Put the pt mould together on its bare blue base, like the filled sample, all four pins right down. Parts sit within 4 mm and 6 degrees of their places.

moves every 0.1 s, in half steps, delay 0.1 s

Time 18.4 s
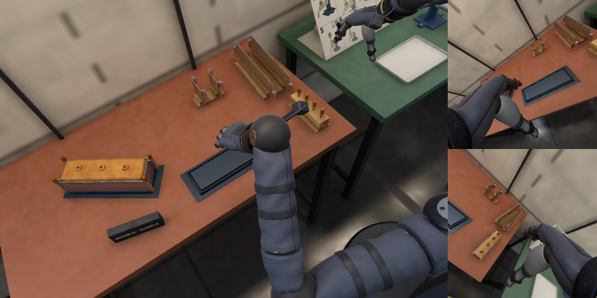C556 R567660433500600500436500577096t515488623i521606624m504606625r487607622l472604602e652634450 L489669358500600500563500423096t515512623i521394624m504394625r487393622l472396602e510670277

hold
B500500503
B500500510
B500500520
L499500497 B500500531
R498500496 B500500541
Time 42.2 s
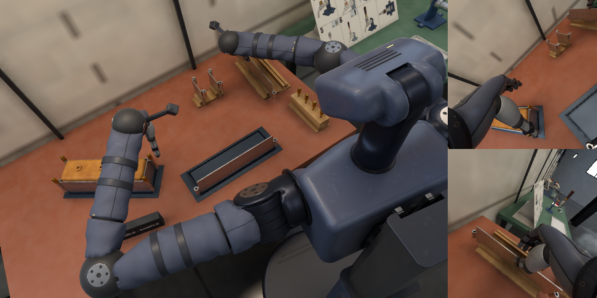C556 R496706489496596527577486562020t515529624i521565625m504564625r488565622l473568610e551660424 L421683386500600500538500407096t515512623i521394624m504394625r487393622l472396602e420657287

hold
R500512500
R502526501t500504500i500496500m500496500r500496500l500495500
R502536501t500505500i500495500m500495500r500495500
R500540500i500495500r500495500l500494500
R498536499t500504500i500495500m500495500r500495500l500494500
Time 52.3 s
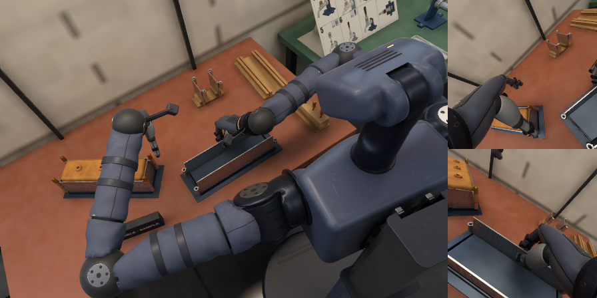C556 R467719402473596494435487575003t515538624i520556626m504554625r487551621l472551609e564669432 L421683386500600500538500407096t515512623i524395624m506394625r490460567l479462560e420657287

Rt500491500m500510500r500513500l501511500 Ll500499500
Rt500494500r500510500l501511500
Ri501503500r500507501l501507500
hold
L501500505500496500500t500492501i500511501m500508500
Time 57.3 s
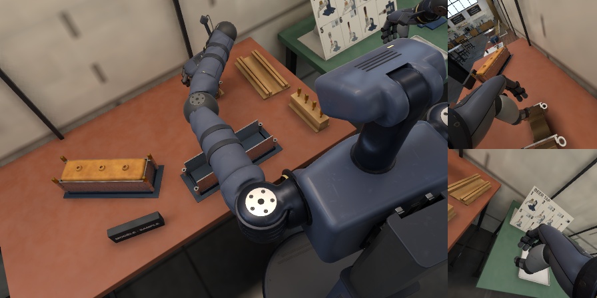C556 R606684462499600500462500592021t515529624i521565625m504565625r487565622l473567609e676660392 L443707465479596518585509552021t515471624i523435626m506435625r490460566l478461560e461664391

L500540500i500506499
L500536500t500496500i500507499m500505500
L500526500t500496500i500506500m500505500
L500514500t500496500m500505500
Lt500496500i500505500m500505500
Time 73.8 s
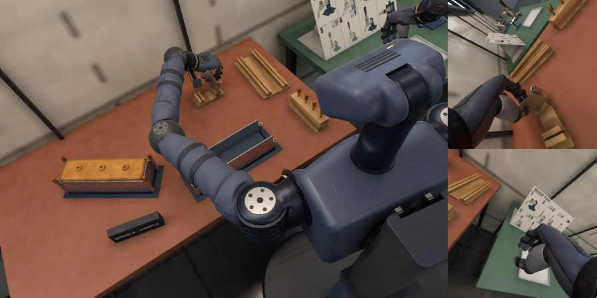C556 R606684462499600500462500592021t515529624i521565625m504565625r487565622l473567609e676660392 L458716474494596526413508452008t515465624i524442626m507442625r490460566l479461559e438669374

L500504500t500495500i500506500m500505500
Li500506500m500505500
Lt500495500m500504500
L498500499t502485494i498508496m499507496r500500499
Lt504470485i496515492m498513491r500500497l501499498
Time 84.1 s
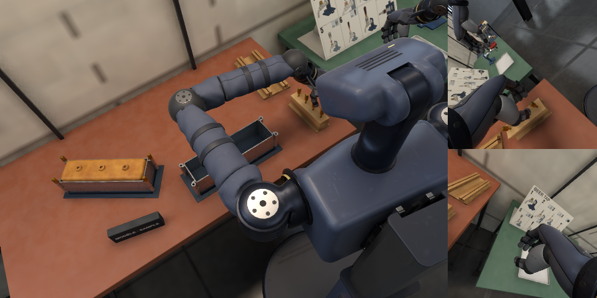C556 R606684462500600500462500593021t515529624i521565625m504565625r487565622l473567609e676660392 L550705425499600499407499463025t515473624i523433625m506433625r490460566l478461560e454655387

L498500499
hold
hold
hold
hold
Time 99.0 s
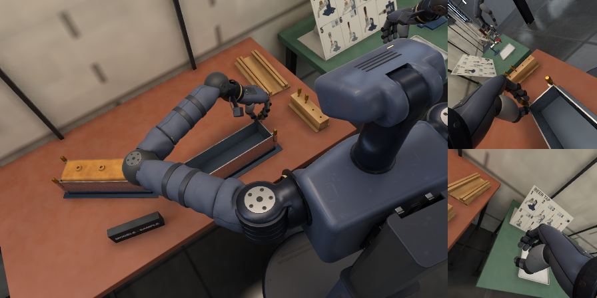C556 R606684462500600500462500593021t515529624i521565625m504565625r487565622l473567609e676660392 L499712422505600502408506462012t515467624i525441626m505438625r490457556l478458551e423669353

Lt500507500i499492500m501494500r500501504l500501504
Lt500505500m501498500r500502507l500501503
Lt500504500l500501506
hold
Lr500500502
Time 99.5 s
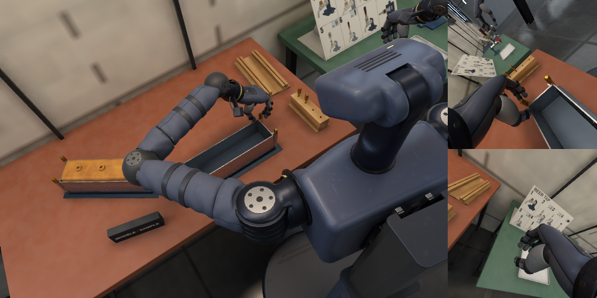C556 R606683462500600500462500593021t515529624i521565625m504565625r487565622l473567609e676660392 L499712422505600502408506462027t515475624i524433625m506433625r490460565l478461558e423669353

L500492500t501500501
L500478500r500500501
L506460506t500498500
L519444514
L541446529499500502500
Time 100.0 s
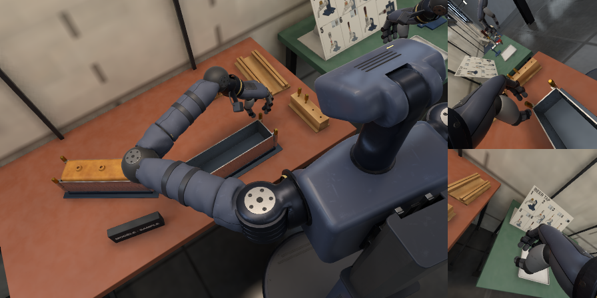C556 R606683462500600500462500593021t515529624i521565625m504565625r487565622l473567609e676660393 L502702424505600502408506462025t515474624i524433625m506433625r490460566l478461559e424666356

L561464546498500503500e543470571
L572482558498500503500e555474578
L577492561
L577500558501500503500
L575504557500500504500
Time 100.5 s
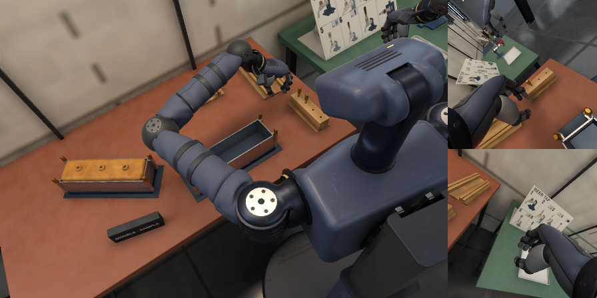C556 R606684462500600500462500593021t515529624i521565625m504565625r487565622l473567609e676660392 L520699438503600500407502463025t515473624i524433625m506433625r490460566l478461559e440661376

L572510555
L567522552501500503500e570498550
L550528540
L527528521
L509524508
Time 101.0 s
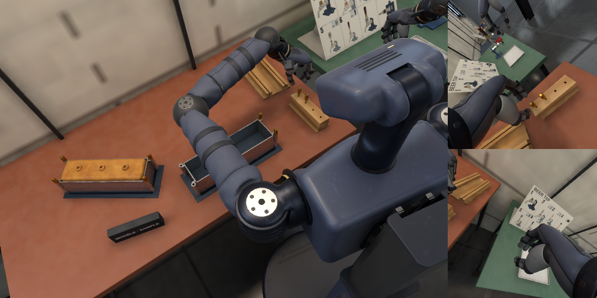C556 R606684462500600500462500593021t515529624i521565625m504565625r487565622l473567609e676660393 L535704450500600499407500463025t515473624i524433625m506433625r490460566l478461559e455662388

hold
hold
hold
hold
hold
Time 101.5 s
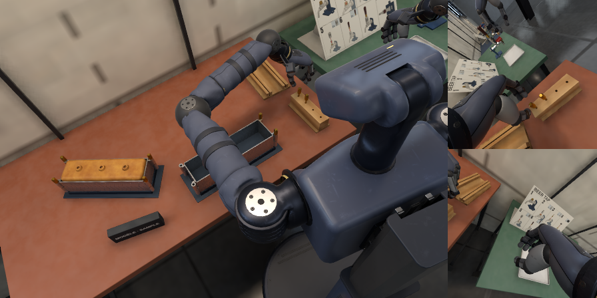C556 R606684462500600500462500593021t515529624i521565625m504565625r487565622l473567609e676660393 L535705450500600500407500463025t515473624i524433625m506433625r490460566l478461559e456662388

hold
L500510500
L501522498
L501532498
L500536500t500497500i500505500m500504500
L500532500t500496500m500505500
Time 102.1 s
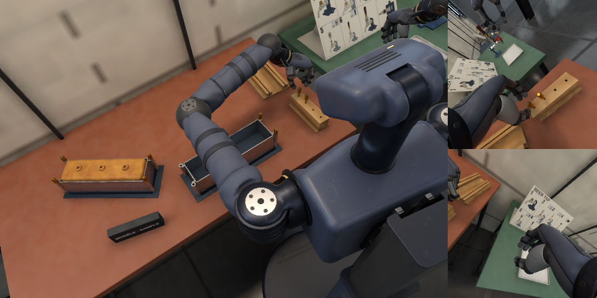C556 R606684462500600500462500593021t515529624i521565625m504565625r487565622l473567609e676660393 L535712450500600500407500462024t515473624i524434626m506434625r490460566l478461559e456666388

L500524500i500506500m500505500
L500512500t500496500i500506500m500505500
Lt500497500i500506500m500505500
Lt500497500i500506500m500505500
Lt500496500i500506500m500505500
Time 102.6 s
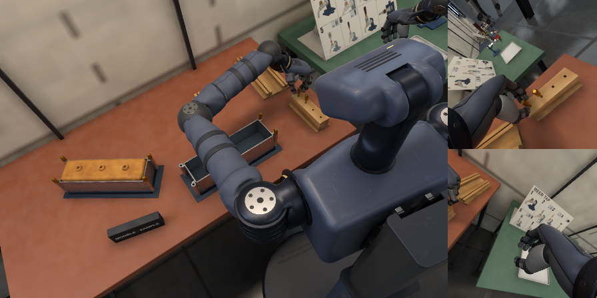C556 R606684462500600500462500593021t515529624i521565625m504565625r487565622l473567609e676660393 L535715450500600500407500463011t515468624i524443626m506441625r490460566l478461559e456668388

Lt500496500i500506500m500505500
Lt500501500m500505500
Lt500496499i499503499m500502499
Lt501488496i498505497m500504497r500500498l501499498
L498498499t502481494i498506497m499505496r500500497l501499497
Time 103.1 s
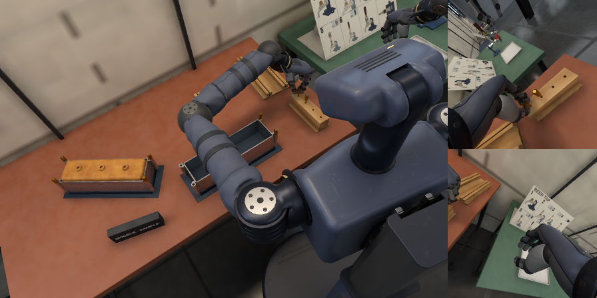C556 R606684462500600500462500593021t515529624i521565625m504565625r487565622l473567609e676660393 L535715450500600500407500463006t515468625i524448626m506446626r490460566l478461559e456668388

L498482499t502482494i498507497m499507496
L500462500t502483494i498509496m499508496r500500497l501500498
L500436500t501485495m500509496r500500497l501500498e501460503
L500414500l500500498e502448501
L497402498r500500497l500500498e503448502
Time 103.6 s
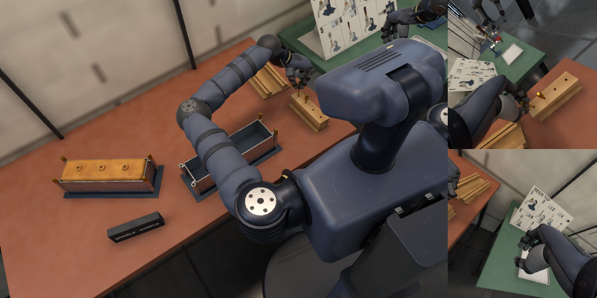C556 R606684462500600500462500593021t515529624i521565625m504565625r487565622l473567609e676660393 L535704450500600500407500463002t515464624i524449625m506445625r490460561l479460555e456660388

L491404492e499448497
L463422475i497507498r500499497l500499498e472460481
L435448456e442478460
L420468447e430494450
L413486442r499499498l500499499e426502441
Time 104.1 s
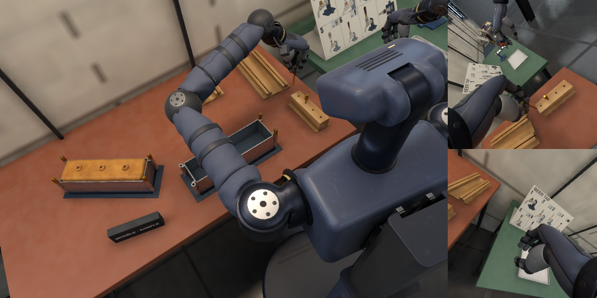C556 R606684462500600500462500593021t515529624i521565625m504565625r487565622l473567609e676660392 L525684444500600501407500462003t515464624i524448626m506444625r490459558l479460552e445652380

L412496441
L414500441
L416500442
L413502442i498508496r500498499l500499499
L412502441e447508418
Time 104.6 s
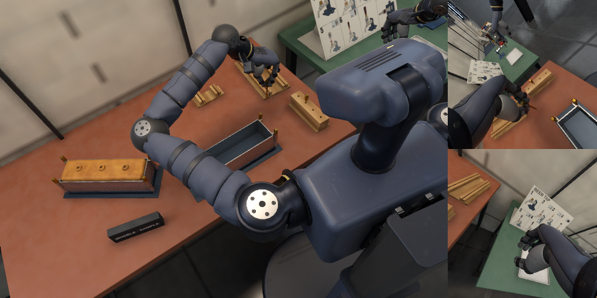C556 R606684462500600500462500593021t515529624i521565625m504565625r487565622l473567609e676660392 L502683428500600501407501462003t515464624i523448626m506444625r490458556l478459552e427656361

L413502440
L414500441
L415500444
L415500444
L413502442e478502417
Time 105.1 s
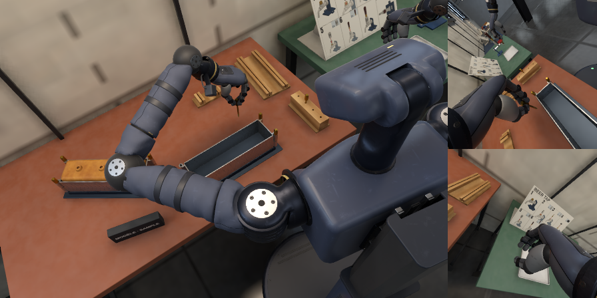C556 R606684462500600500462500593021t515529624i521565625m504565625r487565622l473567609e676660392 L478683411501600501407501462003t515464624i524448625m506444625r490457556l478458551e417659337

L413500442
L416498442499500502500
L416500442
L415502444
L415504444i498507498m499510495
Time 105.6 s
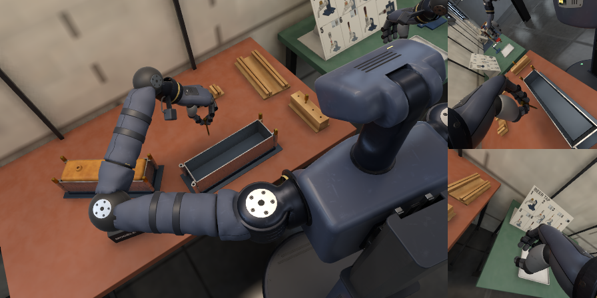C556 R606683462500600500462500593021t515529624i521565625m504565625r487565622l473567609e676660393 L455683395500600501407500462003t515464624i524448625m506444625r490457556l478458551e414660315

L417512445
L425526450
L438540460
L462542474
L483534490
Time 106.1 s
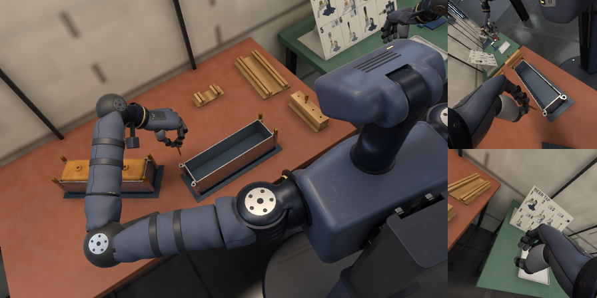C556 R606683462500600500462500593021t515529624i521565625m504565625r487565622l473567609e676660393 L435690382500600500407500462002t515464624i523448626m505445625r490457556l478458551e416662300

L495520497
hold
hold
Lt500485495i498508497
hold
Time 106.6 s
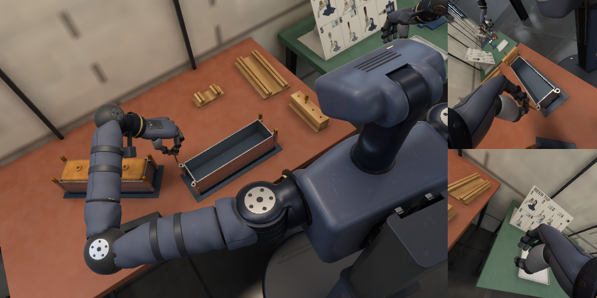C556 R606683462500600500462500593021t515529624i521565625m504565625r487565622l473567609e676660393 L434693381500600500407500462002t515464624i523448626m505445625r490457556l478458551e416662299

hold
hold
L501504498500500493500
L502510497501500487500
L499514497502500489500
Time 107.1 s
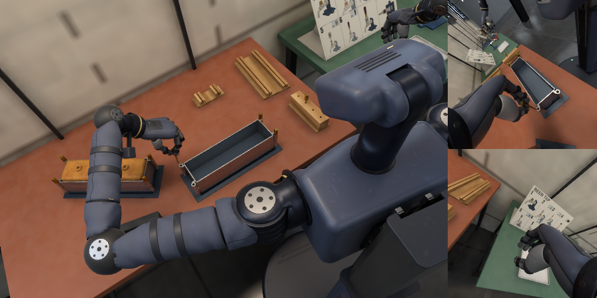C556 R606684462500600500462500593021t515529624i521565625m504565625r487565622l473567609e676660393 L435695381505600500407505462002t515464624i523448626m505445625r490457556l478458551e416662299

L498516499
L502524501
L503530502
L504532500
L503534499
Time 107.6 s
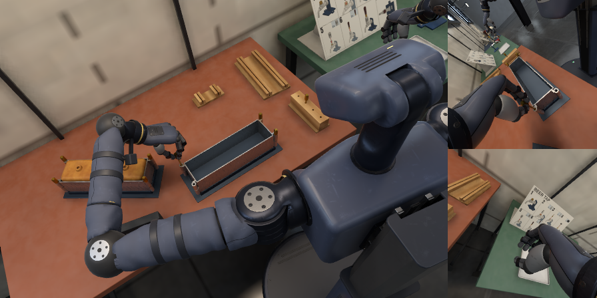C556 R606684462500600500462500593021t515529624i521565625m504565625r487565622l473567609e676660393 L435701381507600501408506463002t515464624i523448626m505445625r490457556l478458551e416663298

L500534500
L500536500
L500532500
L500528500
L500516500
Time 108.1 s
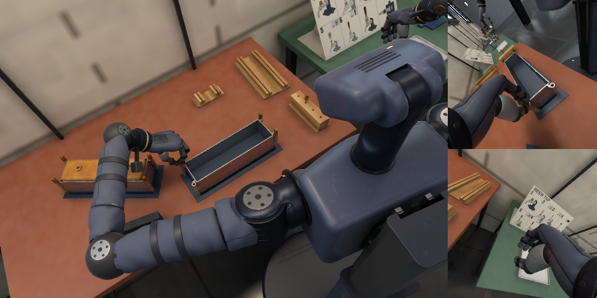C556 R606683462500600500462500593021t515529624i521565625m504565625r487565622l473567609e676660393 L435711381507600501407506463002t515464624i523448626m505445625r490457556l478458551e416664297

hold
Lt499485495
hold
hold
Lt500492498i499504499m500505498
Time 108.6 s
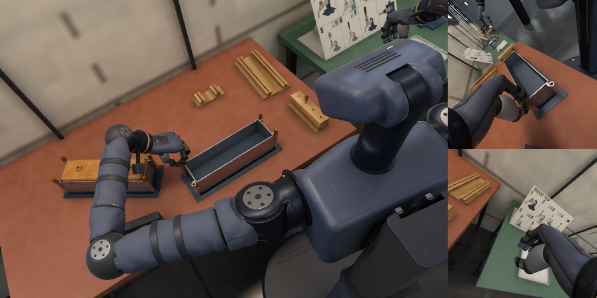C556 R606683462500600500462500593021t515529624i521565625m504565625r487565622l473567609e676660393 L435711381507600501407506463003t514464624i523448626m505445625r490457556l478458551e416664297

Lt501500500i500499500m500501500
Lt500501500i500498500m500498500
Lt500502500i500497500m500497500
Lt500503500i500496500m500496500
Lt500508499i500487500m500492499r500501502l500501501
Lt501509500i500486500m501491500r500504504l501503503
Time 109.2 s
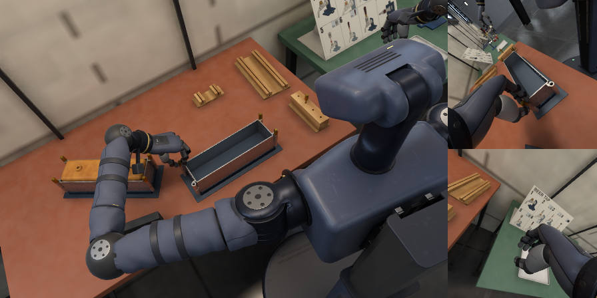C556 R606683462500600500462500593021t515529624i521565625m504565625r487565622l473567609e676660393 L435711381507600501407506463010t514467624i523444626m505441626r490457556l478458551e416664297

Lt501506500i500490500r500501505l501502506
Lt500501500m501497500r500503505l501501504
Lt500499500i500500499r500500506l500500502
L500498500l500500502
Lr500499503
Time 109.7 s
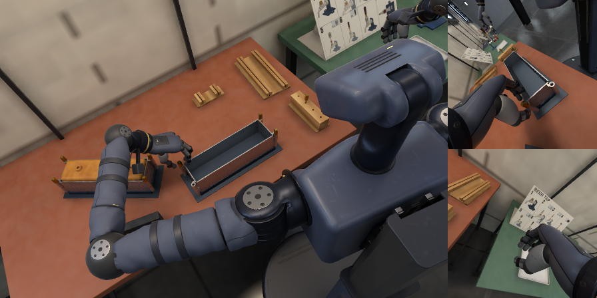C556 R606683462500600500462500593021t515529624i521565625m504565625r487565622l473567609e676660393 L435711381507600501407506463025t515473624i523433625m506433625r490460563l478460556e416664297

L500490500r500500502
L500474500l500500502
L513458506
L533446518e494492517
L557450533e491492534
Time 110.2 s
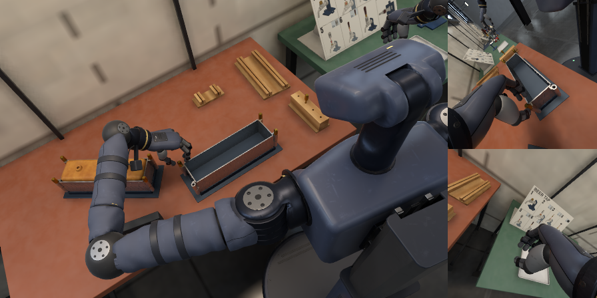C556 R606683462500600500462500593021t515529624i521565625m504565625r487565622l473567609e676660393 L437704382507600501407506463025t515473624i523433625m506433625r490460566l478460559e416663299

L576470544499500502500l501501501e491496546
L586488550
L590494552
L593498552502500501500
L593500552501500503500
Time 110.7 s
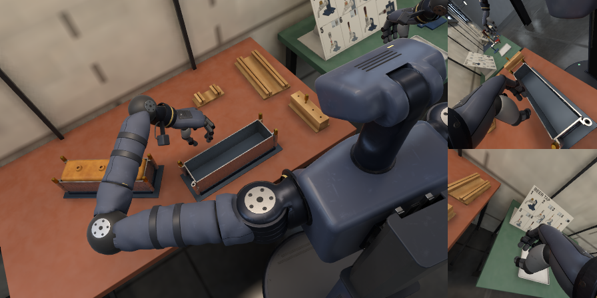C556 R606684462500600500462500593021t515529624i521565625m504565625r487565622l473567609e676660392 L461698396505600500407505463025t515473624i523433625m506433625r490460566l479461560e414663316

L591500551
L590500552e510498583
L590500552502498501500e517494588
L591500551e521490588
L591500551502500501500
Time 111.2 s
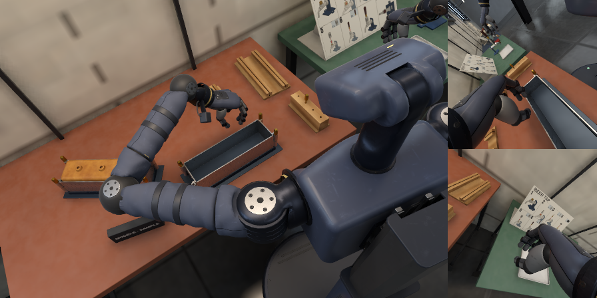C556 R606684462500600500462500593021t515529624i521565625m504565625r487565622l473567609e676660393 L484698409503600500408503462025t515473624i523433625m506433625r490460566l479461560e417663340

L590498552
L590498552500500500500
L591500551
L591500551501500503500e557486586
L591500551e560482579
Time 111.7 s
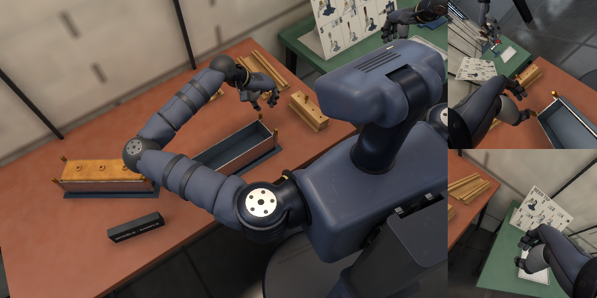C556 R606683462500600500462500593021t515529624i521565625m504565625r487565622l473567609e676660393 L509698424502600499407502462025t515473624i523433625m506433625r490460566l479461560e430661365

L591500551
L590504552502500501500
L586508550
L581518544502500501500
L562526533e554502538
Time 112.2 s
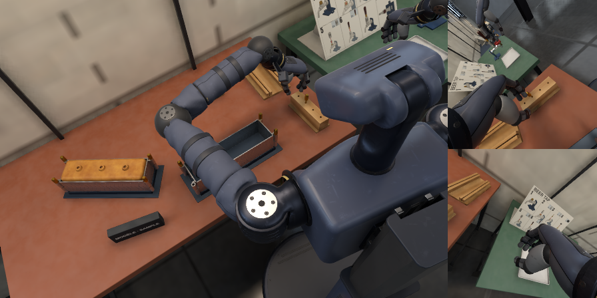C556 R606683462500600500462500593021t515529624i521565625m504565625r487565622l473567609e676661393 L533700438500600499407500463025t515473624i523433625m506433625r490460566l479461560e450660384

L534532521e533508523
L513524510
L502512501
hold
hold
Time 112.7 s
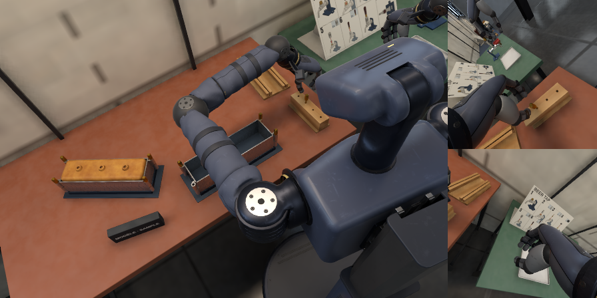C556 R606684462500600500462500593021t515529624i521565625m504565625r487565622l473567609e676659392 L540705442500600500407500463025t515473624i523433625m506433625r490460566l479461560e454661387

L500500500
hold
hold
L498510499
L498522499
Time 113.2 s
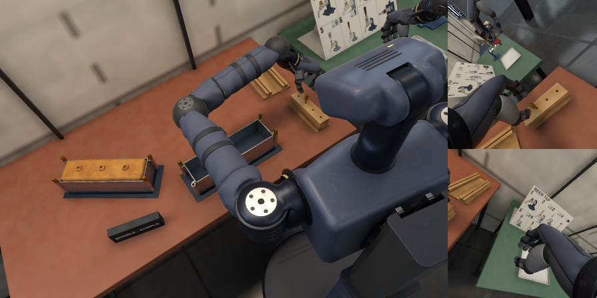C556 R606683462500600500462500593021t515529624i521565625m504565625r487565622l473567609e676659392 L540706442500600500407500462025t515473624i523433625m506433625r490460566l479461560e454662387

L498532499
L498536499t500497500i500503500m500504500
L501532498t500496500m500505500
L501522498t500496500i500503500
L500512500t500496500i500504500m500505500
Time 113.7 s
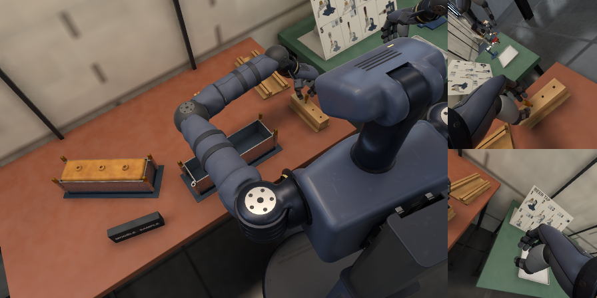C556 R606684462500600500462500593021t515529624i521565625m504565625r487565622l473567609e676659392 L540715442500600500407500463018t515469624i523436625m506438625r490460566l479461560e454667387

Lt500497500m500505500
Lt500497500i500504500m500505500
Lt500496500i500504500m500505500
Li500504500m500505500
Lt500496500i500504500m500505500
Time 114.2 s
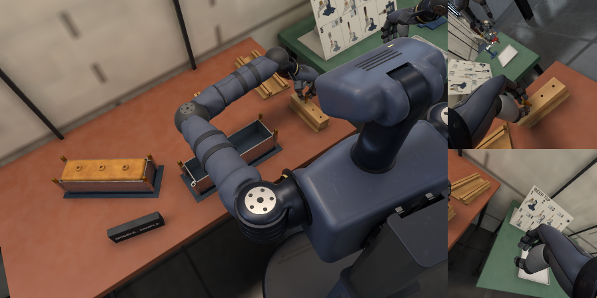C556 R606684462500600500462500593021t515529624i521565625m504565625r487565622l473567609e676659392 L540715442500600500407500463007t515465624i524441625m506445626r490460566l479461560e454667387

Lt500501500i500504500m500505500
Lt500494498i500502499m500502498r500500499l500500499
L498498499t501487496i499504498m500504497r500500497l500500498
L498484499t502481493i499505497m500505496l501500497
L500462500t502484494i498507497r500500497
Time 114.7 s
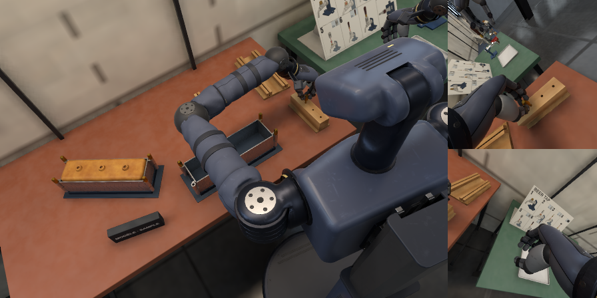C556 R606684462500600500462500593021t515529624i521565625m504565625r487565622l473567609e676659392 L540712442500600500407500463002t516461623i524441625m506448624r490460564l479461557e454666387

L500436500i498510497m500506498r500500497l501499497e501460503
L501414498t501488496i497512496m500503499r500500497
L498402496r500500497l500500498
L489404491t501487495i497513495r500500497l500500498
L466422472
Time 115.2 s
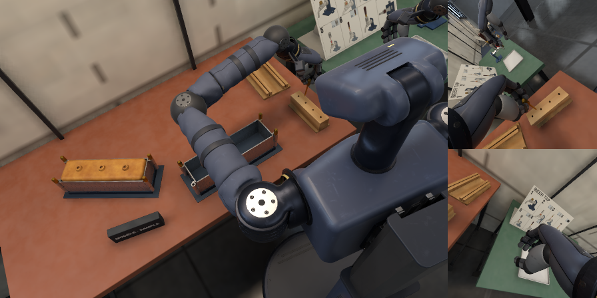C556 R606684462500600500462500593021t515529624i521565625m504565625r487565622l473567609e676659392 L538689441500600500407500463000t516461623i524441626m506451623r490460559l479460554e453655386

L440446452r500499497l500499498e445474459
L423470439e430486446
L418486434e426498436
L418496434m500501500r500499499l500499499e428506430
L418500434e434510427
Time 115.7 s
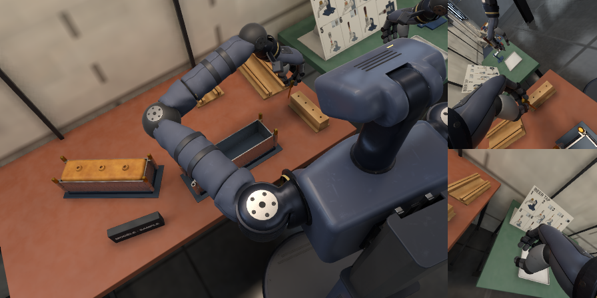C556 R606684462500600500462500593021t515529624i521565625m504565625r487565622l473567609e676660392 L520683425501600501407501462000t516461623i524441626m506451623r490459557l479459552e435652371

L418500434e435512418
L420502432r499499499l500499499e443512416
L420502432
L418502434
L418502434
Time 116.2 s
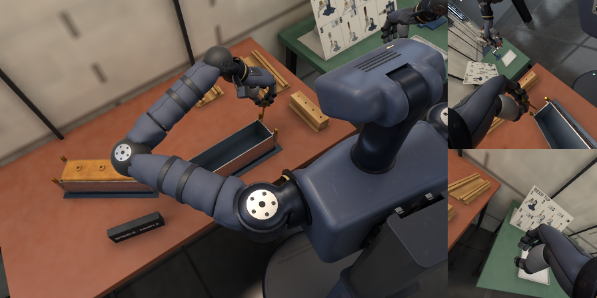C556 R606683462500600500462500593021t515529624i521565625m504565625r487565622l473567609e676660392 L496683405501600501407501462000t515461623i524441626m506450624r490458556l478458551e420656347

L418500434
L418502434e475508396
L418502434e483502394
L418500434
L418500434
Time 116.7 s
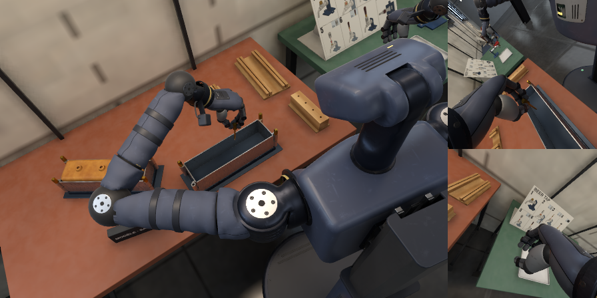C556 R606683462500600500462500593021t515529624i521565625m504565625r487565622l473567609e676660392 L473683387501600501407501462000t515461623i524441626m506450624r490458556l478458551e414658318

L418502434i497514495m500500501r500499500
L420502435
L420506435499500502500
L420512435
L428526442
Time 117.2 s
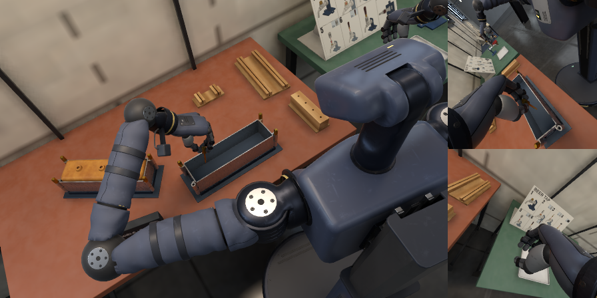C556 R606683462500600500462500593021t515529624i521565625m504565625r487565622l473567609e676660392 L454684371500600501407500462000t515461623i523441626m506451624r490457556l478458551e418660291

L440540452
L464542471
L484536488
L497522498
L499506502
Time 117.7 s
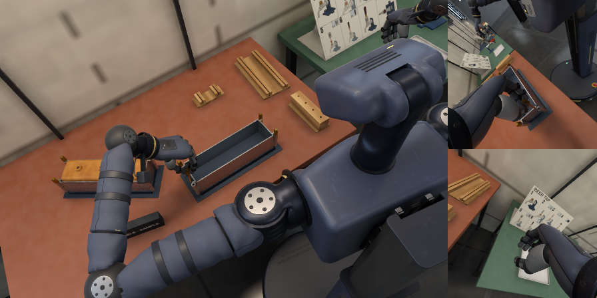C556 R606683462500600500462500593021t515529624i521565625m504565625r487565622l473567609e676660392 L445694363500600500407500462000t515461623i523441626m506451624r490457556l478458551e422659281

hold
hold
hold
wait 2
L497502501500500493500
L495506501498500487500
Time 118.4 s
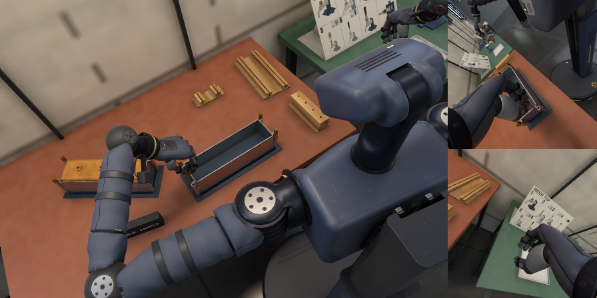C556 R606684462500600500462500593021t515529624i521565625m504565625r487565622l473567609e676660392 L445694364502600500407502462000t515461623i523441626m506451624r490457556l478458551e422659281

L495508501498500485500
L495506501499500486500t501487496i498515494m500499500
L497502501501500491500
hold
Lt502490496i497512495m500498501
